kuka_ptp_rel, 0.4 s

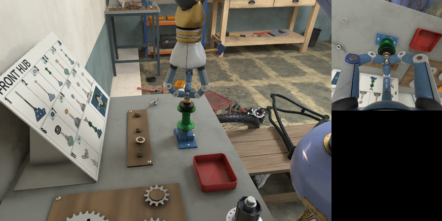R joints -79 -54 -92 108 -56 78 -56, 362 -291 146, -1 0 -100, 52 85 0, 13, tips 0 -15 132, 13 7 132, -13 7 132. Torso joints 490. Base. Camera 619 216 451, -31 -79 -53, -93 37 -1

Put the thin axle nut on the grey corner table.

PTP_REL {A1 0.25, A2 -6.36, A3 5.28, A4 0.11, A5 -5.06, A6 5.72, A7 -34.83}
GRIP(0.1)
SET_thumb({thumb_x 0.0, thumb_y 0.9, thumb_z -0.9})
SET_index({index_x -3.0, index_y -1.3, index_z -3.0})
SET_middle({middle_x 2.2, middle_y -1.2, middle_z -2.1})
